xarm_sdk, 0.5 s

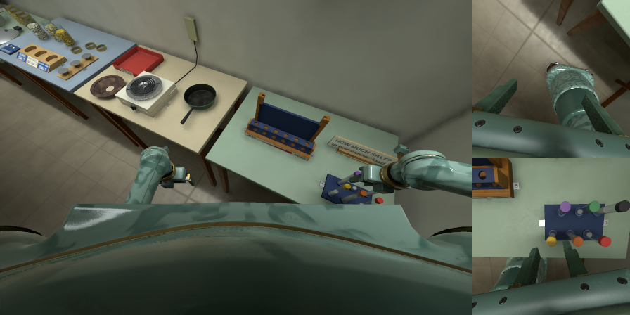R 258 -444 1014, 19 -5 -98, -25 -97 0, 40. L 278 239 926, 0 0 -100, 0 -100 0, 110. Base. Head 0 63. Camera 82 0 1556, 45 0 -89, 0 -100 0
right.set_servo_cartesian([258.1, -443.7, 1014.4, 179.9, -11.3, -14.5])
right.set_gripper_position(306)
left.set_servo_cartesian([278.3, 239.4, 926.3, 180.0, 0.0, 0.0])
left.set_gripper_position(850)
base.move(0.0, 0.0, 0.0)
head.move(0.1, 63.3)

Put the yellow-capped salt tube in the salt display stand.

right.set_servo_cartesian([258.4, -443.5, 1014.2, 179.9, -11.3, -14.6])
left.set_servo_cartesian([278.0, 239.1, 879.0, 180.0, 0.0, 0.0])
base.move(0.0, -0.1, 0.0)
